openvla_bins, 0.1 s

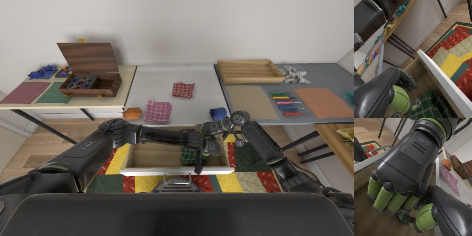R 168 116 666, 0 53 85, -100 0 0, 22, tips 15 28 125, 21 65 125, 4 65 125, -12 66 122, -27 68 110. L 165 185 617, 0 44 90, -100 0 0, 23, tips 15 -28 124, 21 -65 125, 4 -66 125, -13 -66 122, -27 -67 109. Base. Head 0 55. Camera 1362, 0 -57 -82

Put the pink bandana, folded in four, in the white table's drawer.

128 126 125 128 128 128 64 128 128 128 128 129 128 128 128 128 128 129 128 128 128 128 126 126 125 128 128 128 65 128 129 128 128 128 128 128 128 128 128 127 128 128 127 128 128 128 128 128 128
